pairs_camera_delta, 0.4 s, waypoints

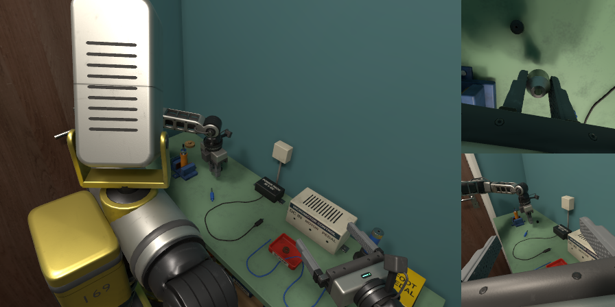R 196 171 581, -32 -51 80, 95 -22 23, 110. L -61 68 1119, 1 77 64, 61 50 -62, 30. Base. Camera 766, 6 -81 -59

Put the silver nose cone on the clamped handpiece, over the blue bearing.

R: position x=+0 y=+0 z=+0 rotation rx=+0.0 ry=-0.1 rz=+0.0 | L: position x=-29 y=-87 z=-52 rotation rx=+7.2 ry=-30.7 rz=-41.6 grip=-10 | base forward=+0 left=+0 turn_left=+0.0
